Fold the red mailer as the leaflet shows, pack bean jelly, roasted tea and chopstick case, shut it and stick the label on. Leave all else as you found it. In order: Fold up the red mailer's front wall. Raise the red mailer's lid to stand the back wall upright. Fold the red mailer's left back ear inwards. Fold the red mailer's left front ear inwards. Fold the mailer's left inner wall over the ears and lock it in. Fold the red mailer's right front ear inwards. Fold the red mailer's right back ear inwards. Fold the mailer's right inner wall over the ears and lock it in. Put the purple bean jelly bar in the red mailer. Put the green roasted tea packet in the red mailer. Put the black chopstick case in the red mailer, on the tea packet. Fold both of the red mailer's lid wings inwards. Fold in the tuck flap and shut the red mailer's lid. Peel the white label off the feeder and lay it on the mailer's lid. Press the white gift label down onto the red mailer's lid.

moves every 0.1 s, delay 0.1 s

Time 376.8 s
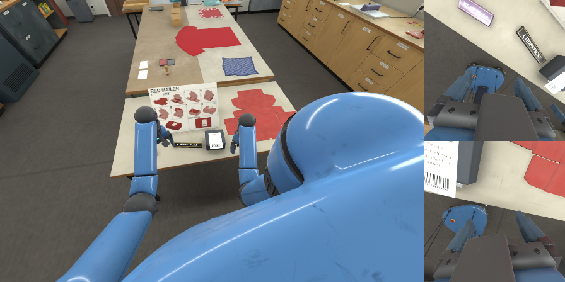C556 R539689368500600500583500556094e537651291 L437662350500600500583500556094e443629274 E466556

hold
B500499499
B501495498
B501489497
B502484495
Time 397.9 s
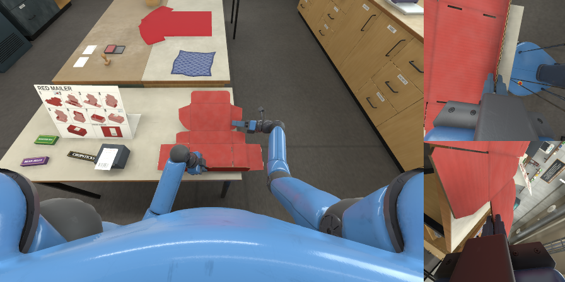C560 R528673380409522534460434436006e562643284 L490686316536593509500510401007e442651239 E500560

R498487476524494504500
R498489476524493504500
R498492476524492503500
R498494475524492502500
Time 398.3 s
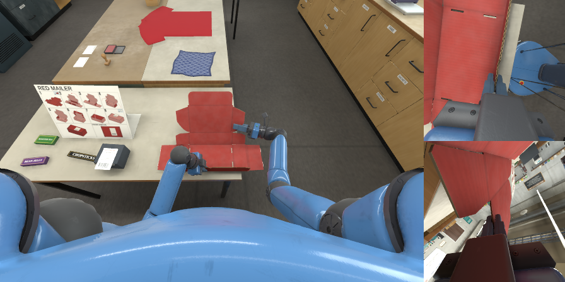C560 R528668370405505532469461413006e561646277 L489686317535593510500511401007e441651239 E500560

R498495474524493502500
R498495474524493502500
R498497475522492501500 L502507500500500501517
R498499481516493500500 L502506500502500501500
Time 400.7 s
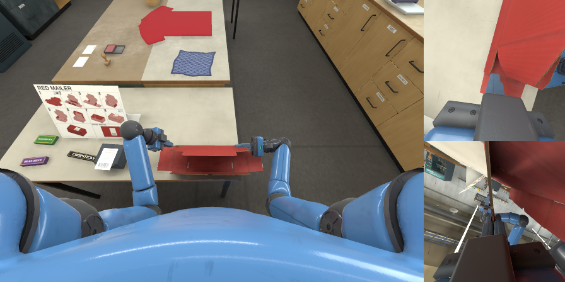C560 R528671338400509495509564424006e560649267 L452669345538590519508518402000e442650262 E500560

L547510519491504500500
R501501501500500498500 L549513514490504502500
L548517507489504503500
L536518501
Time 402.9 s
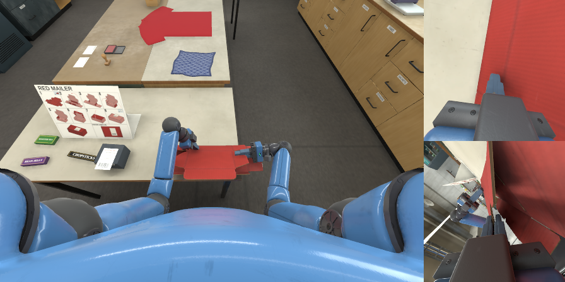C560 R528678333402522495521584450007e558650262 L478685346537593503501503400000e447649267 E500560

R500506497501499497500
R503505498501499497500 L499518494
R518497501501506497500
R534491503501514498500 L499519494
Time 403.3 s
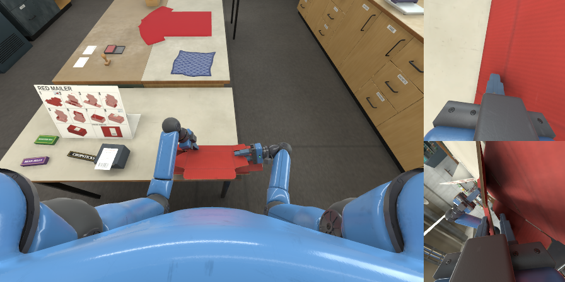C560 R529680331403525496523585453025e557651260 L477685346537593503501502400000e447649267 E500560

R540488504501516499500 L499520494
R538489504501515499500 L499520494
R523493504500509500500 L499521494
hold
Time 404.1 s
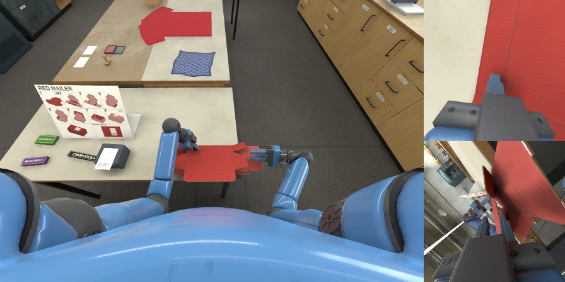C560 R547675332405526519513586450025e558651256 L477686346537593502501502400000e446649268 E500560

hold
hold
R499501504
R499501505
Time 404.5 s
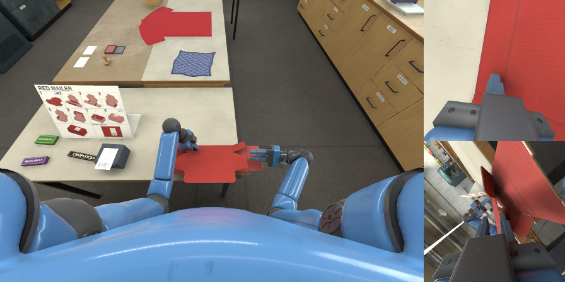C560 R547675332405526519513586450025e558651256 L477686345537593502501502400000e446649268 E500560

hold
R499501503
hold
hold
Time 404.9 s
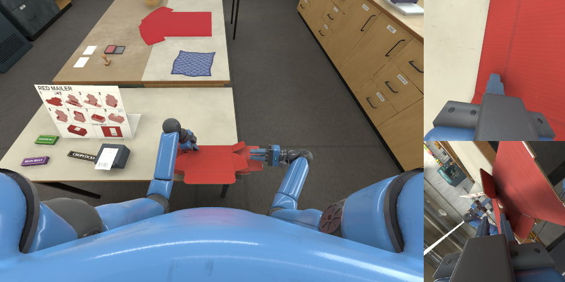C560 R546675333405526519513586450025e558651256 L477686345537593502501502400000e446649267 E500560

hold
L499507501
L499497507
L499490514
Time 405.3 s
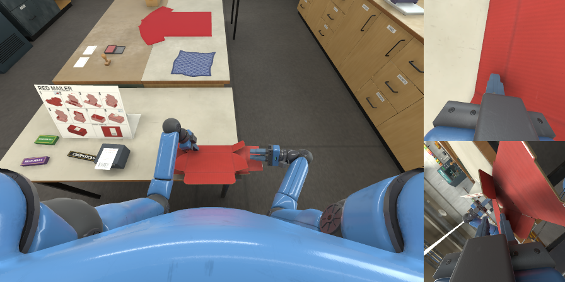C560 R547675333405526519513586450025e558651256 L477685345537593500501500400000e447649269 E500560

L498485521
L493485527500501497500
L488488532500501493500
L483491536501500490500
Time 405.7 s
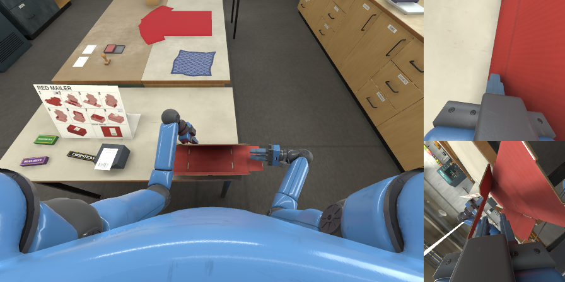C560 R547675333405526519513586450025e558651255 L475680355540592499500499400000e446645280 E500560

R498500499502499498500 L481494537500497489500
R489501494513493492500 L484500526493487490500
R481501487524485485518 L489505513487476491500
R478500484528481482500 L491508508484471491500
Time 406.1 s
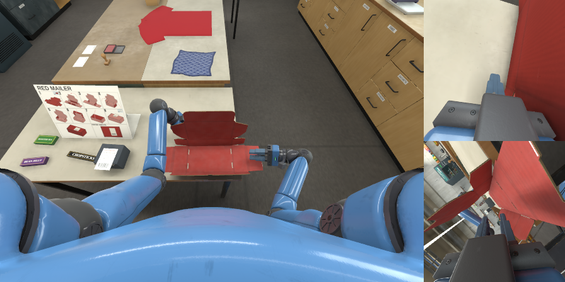C560 R543675330406532516524590464025e556651252 L468678368554584500514491401000e441641289 E500560

R478499484529480482500 L492508509482470490500
R479499483529479482500 L492508510482470490500
R480499484528478481500 L492508510482471490500
R480498483528478481500 L491508510482471490500
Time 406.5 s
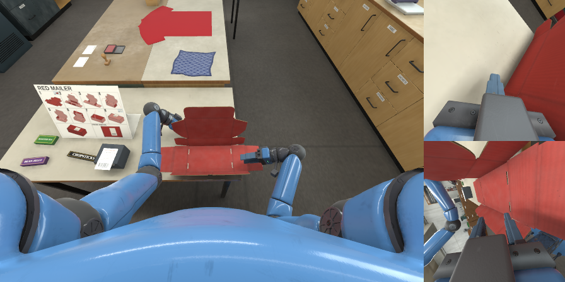C560 R534675323416553506554583517043e552652246 L465682373565576505551461424000e438640291 E500560

R480497482528478481500 L490507510482472490500
R480497482529479481500 L489507508482474490500
R480497483529480481500 L488508506482476490500
R480498484528482481500 L488508501482479489500
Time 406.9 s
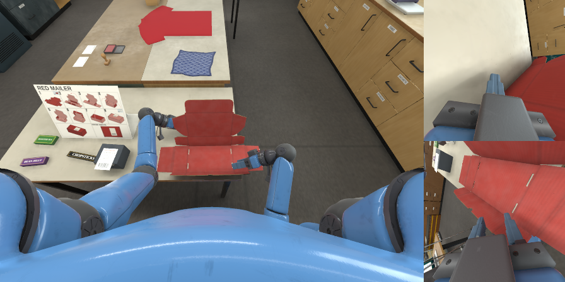C560 R525674316433574509560546566043e550651232 L460686377572568513567435465000e434639291 E500560

R481499486528482481500 L488507497484482490500
R482500487527481482500 L493504497490489494500
R484501489525480482500
R486503491523480483500
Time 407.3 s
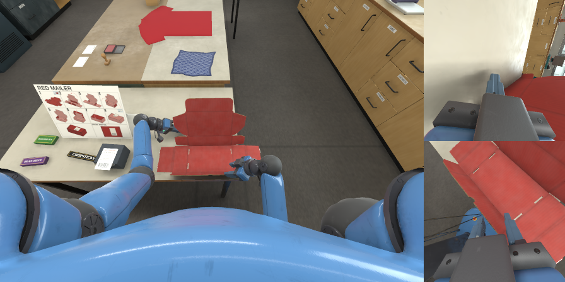C560 R516673310452584526542496591043e559647218 L456688376577561517563423493000e433639290 E500560

R486504493521480483500
R487504495519481484500 L500500500
R488503496516483486500
R492502497509490491500
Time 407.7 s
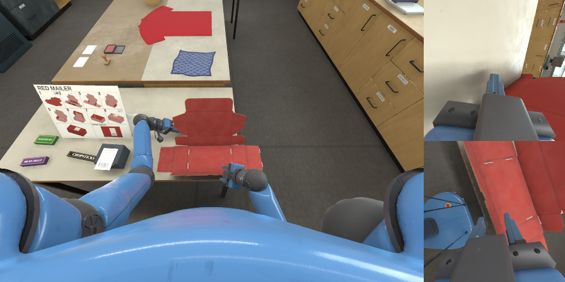C560 R510675307464584540508460591043e571644216 L456688376577562517563423493000e432640290 E500560

R497501499503496497500
hold
hold
hold
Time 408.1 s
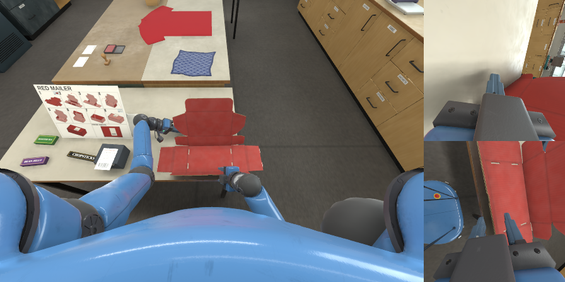C560 R509675306465584542500455589043e572644217 L456688376577562517563423493000e432640290 E500560

hold
R500500499
R501500498
R501499497
hold
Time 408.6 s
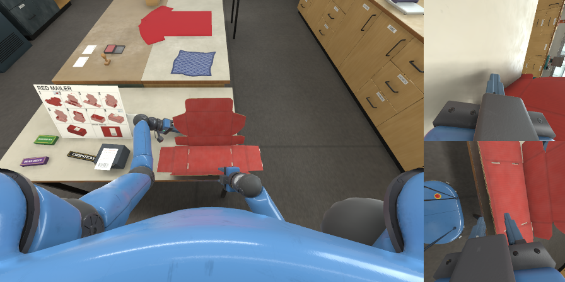C560 R509675306465584542500455589043e573644216 L456688376577562517563423493000e432640290 E500560

hold
hold
R494513505502499500476
R489525510504499500500
R488527512503499500500
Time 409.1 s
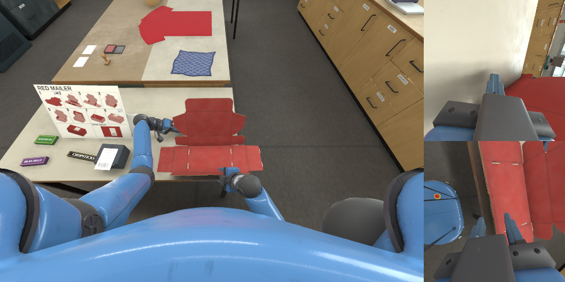C560 R507679307465583544499453588043e573644217 L456688376577562517563423493000e432640290 E500560

R490523511502500500462
R494513507501500500500
hold
hold
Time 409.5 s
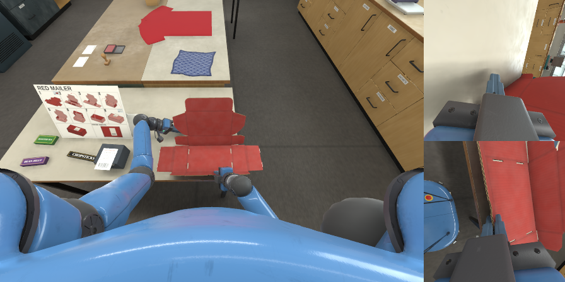C560 R504687311465582546499451587007e572646220 L456688376577562517563423493000e432640290 E500560

hold
hold
R501502500498500500500
R500502503490500500500
R500502506481500500500
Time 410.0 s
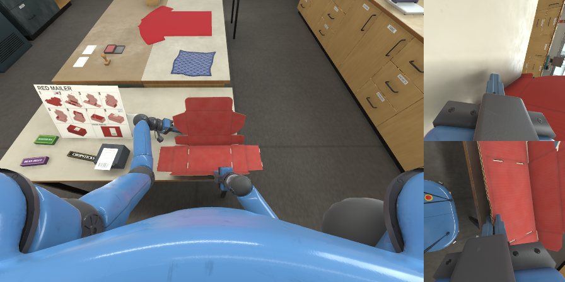C560 R504687311465583544498453588007e569647222 L456688376577562517563423493000e432640290 E500560

R500503507477500500500
R500504507476500499500
R500505507476500499500
R500505507478500499500 L499501498
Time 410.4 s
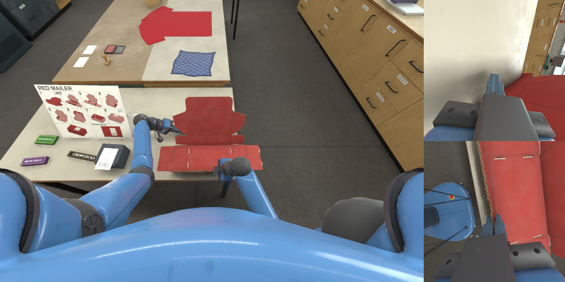C560 R504686314465593515498484599007e556651238 L456688376577562517563423493000e432640290 E500560

R501505504486500499500 L495500485
L490500471
L488500464500499500500
L490499463
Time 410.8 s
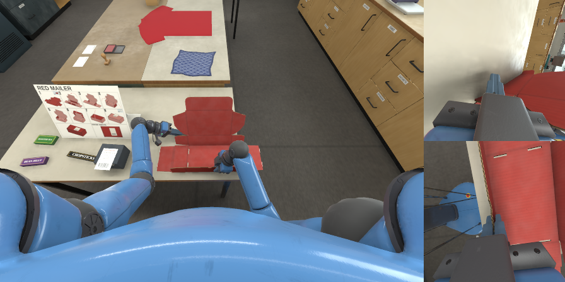C560 R504685316465594500498499600007e553652244 L453688367577562517564423493000e433645279 E500560

L497498463
L505497465
L515496468
L523496473
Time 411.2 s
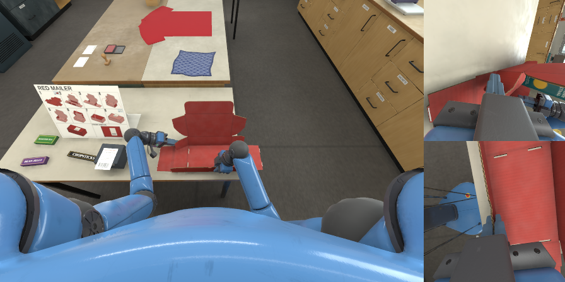C560 R504685316466594500498499600007e553652244 L453687351576562518564423493000e438650264 E500560

L530498481501500500500
L535500490502499500500
L536504500504498501500
L534508509507497501500
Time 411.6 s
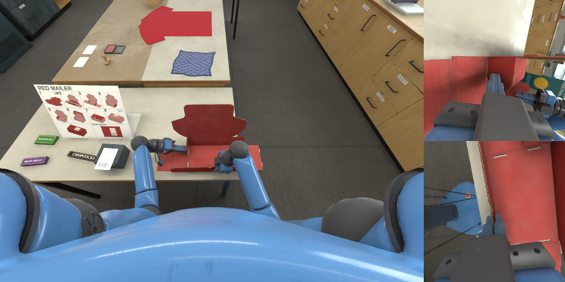C560 R504685316466594500498499600007e553652245 L467686344576562521565424492000e443651254 E500560

L529511517507496502500
L522511521507496502500
L512507515
hold
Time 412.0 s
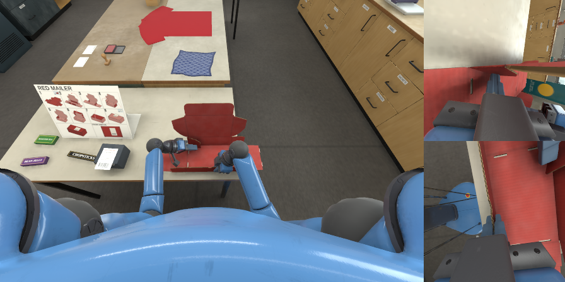C560 R504685316466594500498499600007e553652245 L478690351573561531567427488000e444651254 E500560

hold
L500500501
hold
hold
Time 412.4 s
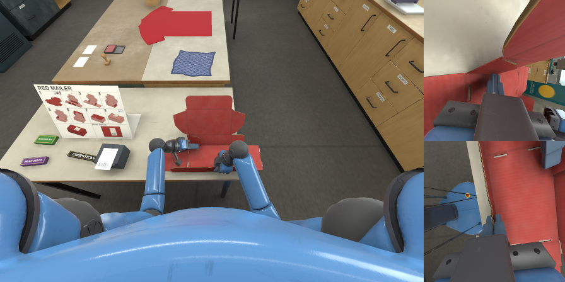C560 R504685316466594500498499600007e553652245 L479691351573561531567427488000e444651254 E500560

L500500502
hold
hold
hold
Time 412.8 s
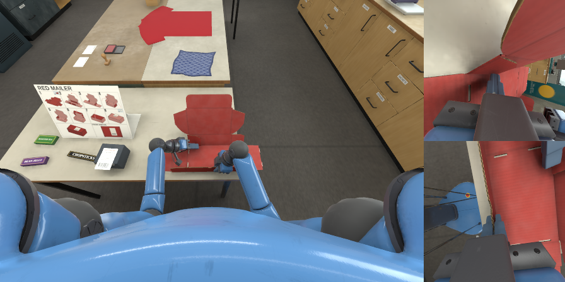C560 R504685316466594500498499600007e553652245 L478691352573561531567427488000e444651254 E500560

L498500499
L485499487496502499500
L471498475492504498500
L463496474491505497500
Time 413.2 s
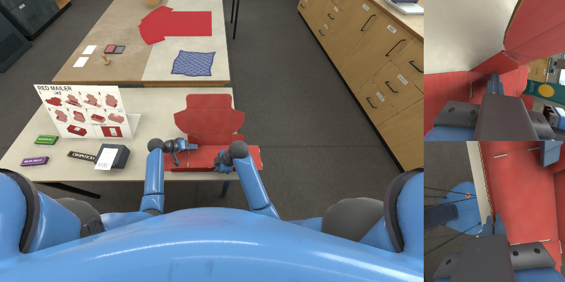C560 R504685316466594500498499600007e553652245 L474690348574562527566426490000e443652253 E500560

L459494478491505499500
L459493477487508509500
L461494474485510520500
L466497471491502527500
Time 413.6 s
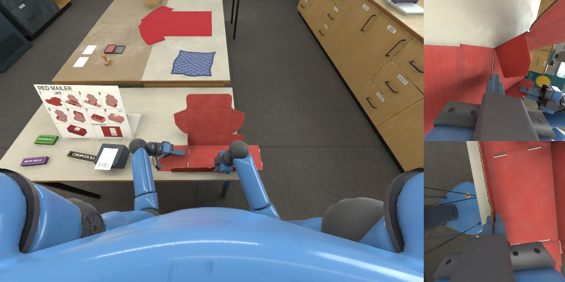C560 R504685316466594500498499600007e553652245 L456687337570570509571430495000e441651256 E500560

L471502468500494531500
L475506464505491531500
L479506461507491529500
L491501457507495520500
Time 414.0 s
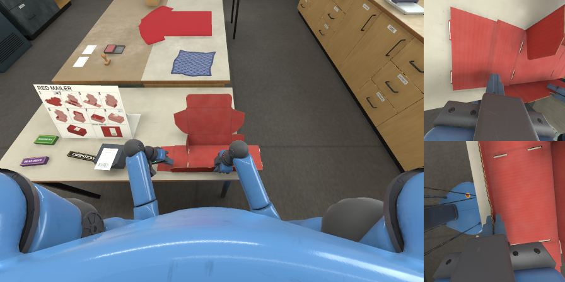C560 R504685316466594500498499600007e553652245 L444688322532594514594467503000e448651235 E500560

L506497457506499509500
L521498469506502501500
L530500486505504497500
L522501510502503497500
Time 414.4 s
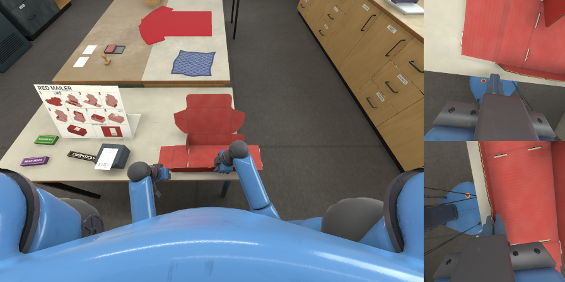C560 R504685316466594500498499600007e553652245 L448688306521595524598478501000e450645214 E500560

L509502529
L504502537500501499500
L506501537
L514500533
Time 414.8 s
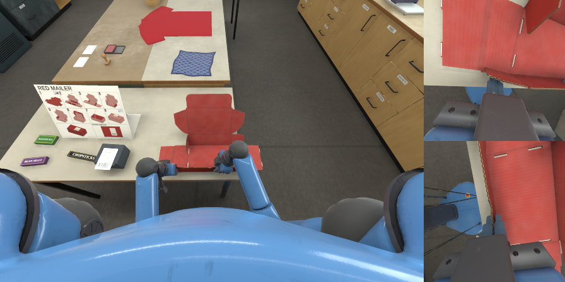C560 R504685316466594500498499600007e553652244 L453688318523594525597476499000e446650227 E500560

L522499527
L529499519
L533500511
L534500501
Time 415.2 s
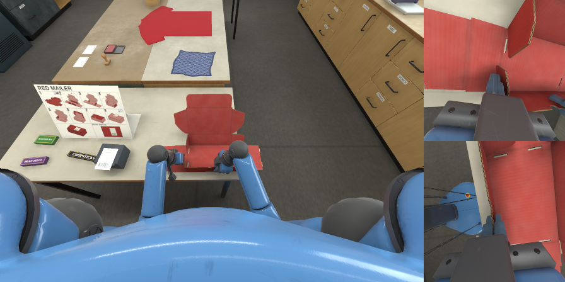C560 R504685316466594500498499600007e553652245 L464688328523594525597476499000e443651237 E500560

L533500492
L528500484
L518500482
L495500500
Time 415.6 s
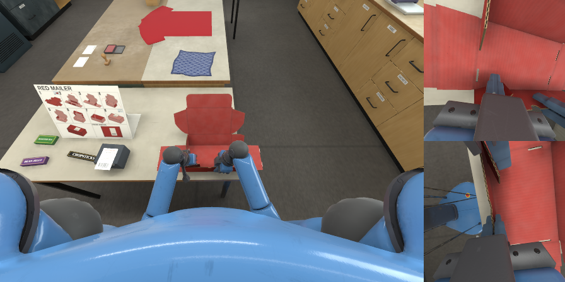C560 R504685316466594500498499600007e553652244 L477688324523594525597477499000e441651234 E500560

L473501517
L459500520499500498500
L454498513498501497500
L453495507496502495500
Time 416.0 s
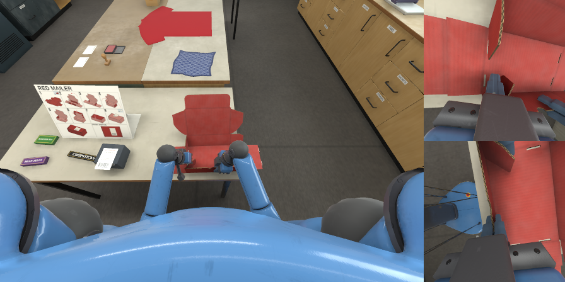C560 R504685316466594500497499600007e553652245 L464688329526594524597474499000e444651238 E500560

R500506499 L453492505494503491500
L454492504493503489500
L454494505493503489500
L454497506499502488500
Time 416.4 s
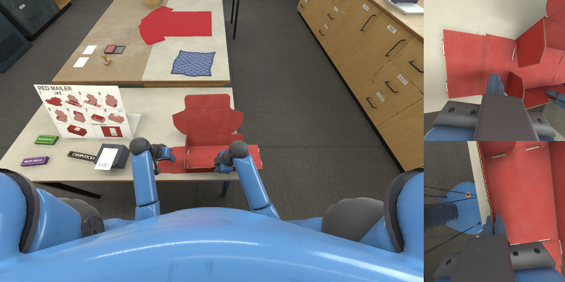C560 R504685316466594500497499600007e553652245 L444685331540591515592460497000e443652251 E500560

L454500507505499487500
L454503507507497487500
L458503507506496489500
L474502505504497493500
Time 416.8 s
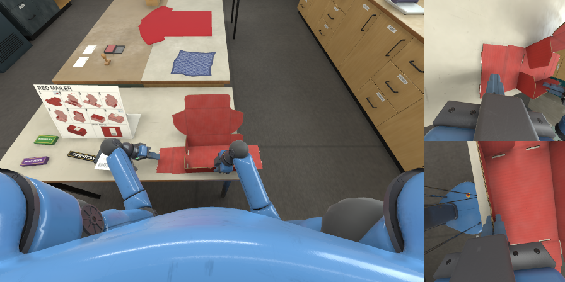C560 R504685316466594500497499600007e553652245 L424685334557579521582443495000e436651258 E500560

L492501502
hold
hold
hold
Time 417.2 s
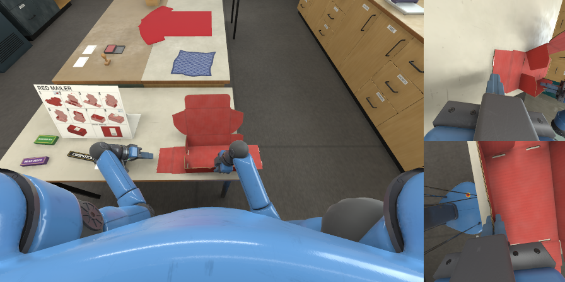C560 R504685316466594500497499600007e553652245 L419685334560576524579439495000e434650259 E500560

L499500501
L501499504500500499500
L511494520499501495500
L521488537498502490500
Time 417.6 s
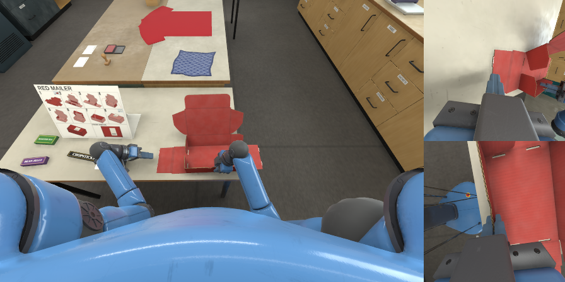C560 R504685316466594500497499600007e553652245 L420685336561576524578438495000e433650261 E500560

L525486544497503489500
L526485546497503489500
L527484546497502489500
L527484546497502489500
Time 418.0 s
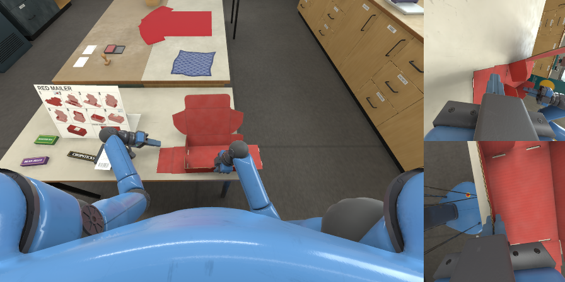C560 R504685316466594500497499600007e553652245 L432678355574565518567426495000e427644278 E500560

L526484545497502490500
L526484543497502491500
L528483539496502491500
L530481531496502491500
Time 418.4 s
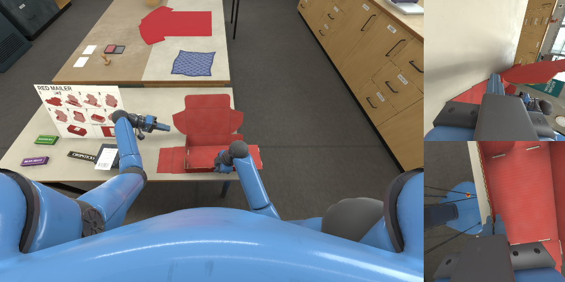C560 R504685316466594500497499600007e553652245 L444671374583554512555416497000e425635296 E500560

L533479517495503490500
L532480503495503489500
L520488488497502492500
L506496478
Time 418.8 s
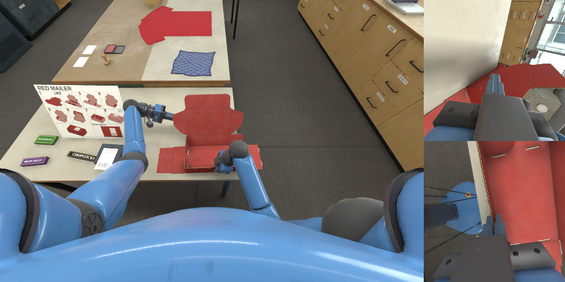C560 R504685316466594500497499600007e553652245 L457663379591542504542409501000e428633300 E500560

L501500475
L501500474
L501500474
L501501475
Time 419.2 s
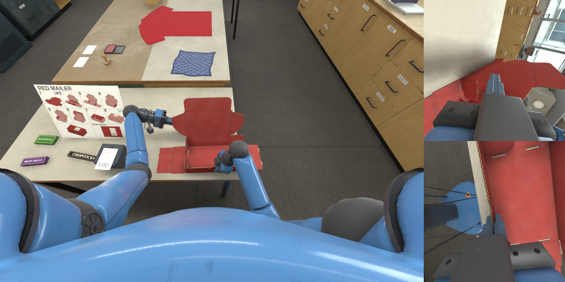C560 R504685316466594500497499600007e553652245 L458662368591541504541409501000e430640288 E500560

L501501475
L501501475499500500500
L501500475
L501500479
